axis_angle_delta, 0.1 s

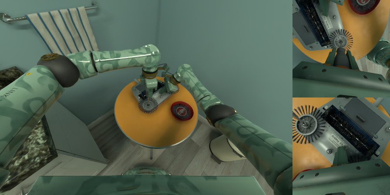R 611 -106 811, 3 51 -86, 99 12 11, 0. L 504 -17 930, 0 -1 -100, -98 -18 0, 32. Base. Head 0 52. Camera 152 0 1335, 62 0 -79, 0 -100 0

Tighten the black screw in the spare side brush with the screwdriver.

right position: -0.1 0.0 -0.8; rotation: -0.88 0.48 0.07 0.4; gripper: 0.0
left position: 0.0 0.0 -0.4; rotation: -0.01 0.00 -1.00 27.6; gripper: 0.0
base: 0.0 0.0 0.0
